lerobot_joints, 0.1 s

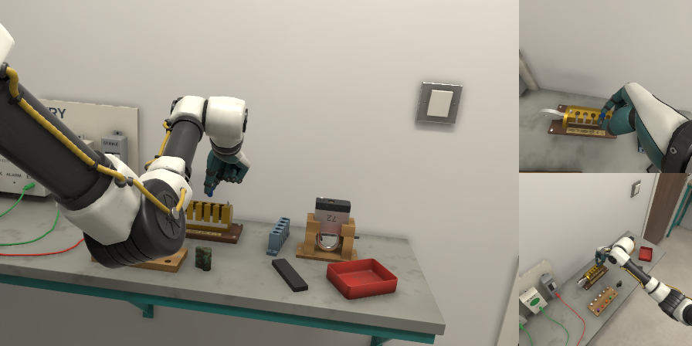R joints 27 27 84 28 -71 29, 591 -389 122, 14 33 -93, 91 -41 0, 1, tips 15 35 125, 16 58 126, 6 44 70, -10 40 61, -21 40 56. Torso joints 432. Base. Camera -321 -466 441, 96 -3 -29, -1 -100 7
{"j1.pos": 27.3, "j2.pos": 26.8, "j3.pos": 84.5, "j4.pos": 28.3, "j5.pos": -70.6, "j6.pos": 28.5, "grip.pos": 1, "thumb_x.pos": 15.3, "thumb_y.pos": 35.1, "thumb_z.pos": 124.8, "index_x.pos": 16.2, "index_y.pos": 58.4, "index_z.pos": 125.9, "middle_x.pos": 6.3, "middle_y.pos": 44.0, "middle_z.pos": 69.6, "ring_x.pos": -9.6, "ring_y.pos": 40.4, "ring_z.pos": 61.4, "little_x.pos": -21.0, "little_y.pos": 40.2, "little_z.pos": 55.6, "t1.pos": 431.6, "forward.pos": 0.0, "left.pos": 0.0, "turn_left.pos": 0.0}

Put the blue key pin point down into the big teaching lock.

{"j1.pos": 29.8, "j2.pos": 25.5, "j3.pos": 78.6, "j4.pos": 27.4, "j5.pos": -67.5, "j6.pos": 26.0, "grip.pos": 0, "thumb_x.pos": 15.5, "thumb_y.pos": 39.4, "thumb_z.pos": 123.3, "index_x.pos": 16.7, "index_y.pos": 54.1, "index_z.pos": 124.4, "middle_x.pos": 6.2, "middle_y.pos": 43.9, "middle_z.pos": 70.0, "ring_x.pos": -9.7, "ring_y.pos": 40.4, "ring_z.pos": 61.8, "little_x.pos": -20.6, "little_y.pos": 39.7, "little_z.pos": 55.7, "t1.pos": 431.6, "forward.pos": 0.0, "left.pos": 0.0, "turn_left.pos": 0.0}
